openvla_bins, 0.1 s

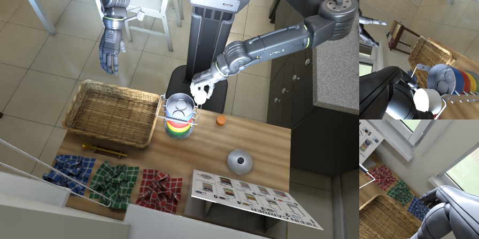R -206 -200 824, -4 42 91, -22 88 -42, 81, tips 13 -10 103, 18 89 104, 3 90 105, -11 90 102, -24 88 86. L 75 -90 866, -3 71 71, 97 18 -14, 25, tips 12 -13 104, 12 -63 105, 5 -38 52, -8 -35 47, -18 -35 43. Base. Camera 1069, 4 -42 -91

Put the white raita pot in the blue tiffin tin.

128 128 128 128 128 128 255 128 128 128 128 128 128 128 128 128 128 128 128 128 128 128 118 130 132 128 128 128 33 128 128 128 128 128 128 128 128 128 128 128 128 128 128 128 128 128 128
